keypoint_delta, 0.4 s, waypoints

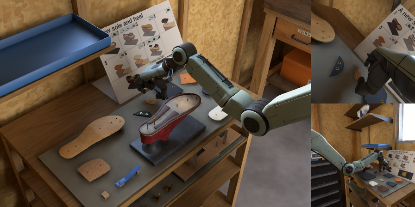R -13 970 1162, -1 100 0, -87 0 49, 27, tips 22 24 129, 22 88 131, 8 52 90, -13 48 80. Camera 1808, 0 66 75, 100 -1 0

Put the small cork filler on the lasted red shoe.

R500498500504500508496500492t500500500i500500500m500500500r500500498
